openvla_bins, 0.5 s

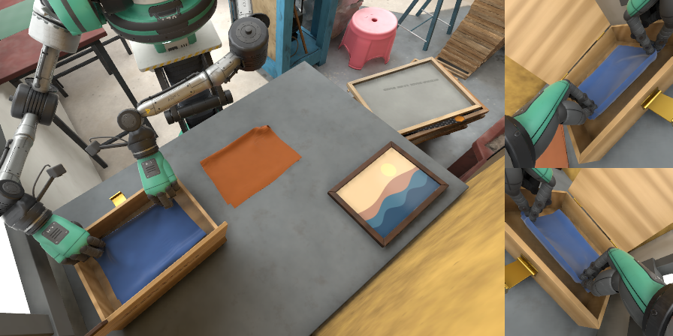R -375 193 679, 13 52 84, 84 40 -38, 0, tips 14 38 125, 24 47 125, 6 49 125, -10 43 56, -22 41 51. L -230 83 730, 10 57 82, -38 -74 56, 0, tips 14 -49 122, 25 -51 126, 5 -54 124, -11 -43 56, -22 -42 51. Base. Camera 1537, -6 -49 -87

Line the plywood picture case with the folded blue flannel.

127 123 119 128 128 128 87 124 88 142 132 157 134 130 157 136 128 126 135 128 127 133 127 123 118 128 128 128 92 125 170 142 131 99 134 129 106 134 128 130 135 128 130 133 128 128 128
